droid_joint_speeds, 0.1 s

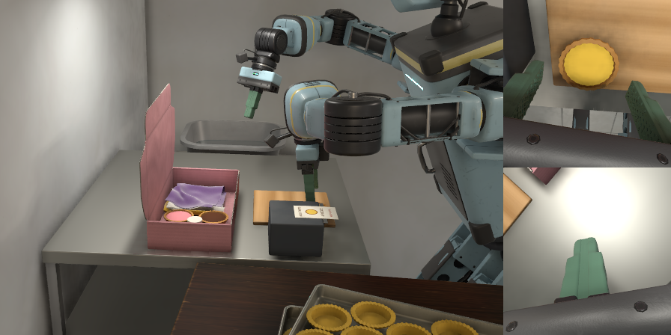R joints 132 49 -105 104 101 -61 -2, 546 -186 174, 25 34 -91, 82 -57 1, 0. L joints 115 31 -98 115 95 -85 75, 388 103 72, -14 2 -99, -15 -99 0, 83. Torso joints 432. Base. Camera 509 1333 580, 2 -94 -35, -100 -3 3

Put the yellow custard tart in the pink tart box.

[-0.07, -0.01, -0.03, -0.01, -0.02, 0.05, -0.01, 1.00, -0.07, -0.04, -0.19, -0.02, -0.10, 0.15, -0.13, 0.28, 0.020, 0.000, 0.000, 0.00]
